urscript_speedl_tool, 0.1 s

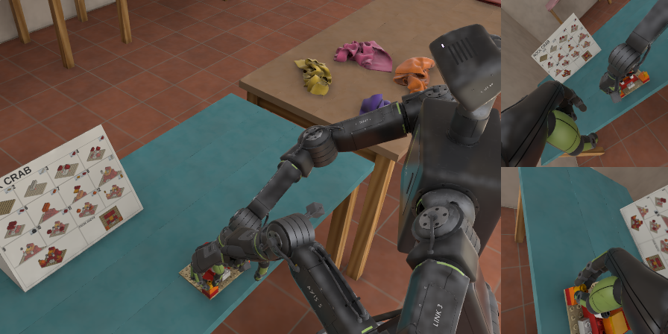R -70 1098 799, 6 100 2, -99 7 -15, 6, tips 15 35 124, 24 54 125, 6 57 125, -10 43 56, -22 42 51. L 24 827 644, 0 100 1, 73 0 -68, 25, tips 14 -19 124, 15 -75 125, 6 -43 74, -10 -40 66, -21 -39 60. Base. Camera 1164, 2 65 76, 100 -4 0

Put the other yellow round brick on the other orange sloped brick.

speedl(in_tool([0.000, 0.000, 0.000, 0.00, 0.00, 0.00]), a=5) # right
rq_move(255) # right
set_thumb([0.000, 0.000, 0.000]) # right
set_index([0.000, 0.000, 0.000]) # right
set_middle([0.000, 0.000, 0.000]) # right
set_ring([0.000, 0.000, 0.000]) # right
set_little([0.000, 0.000, 0.000]) # right
speedl(in_tool([0.000, 0.000, 0.000, 0.00, 0.00, 0.00]), a=5) # left
rq_move(189) # left
set_thumb([0.000, 0.000, 0.000]) # left
set_index([0.000, 0.000, 0.000]) # left
set_middle([0.000, 0.000, 0.000]) # left
set_ring([0.000, 0.000, 0.000]) # left
set_little([0.000, 0.000, 0.000]) # left
set_base([0.000, 0.000, 0.00])
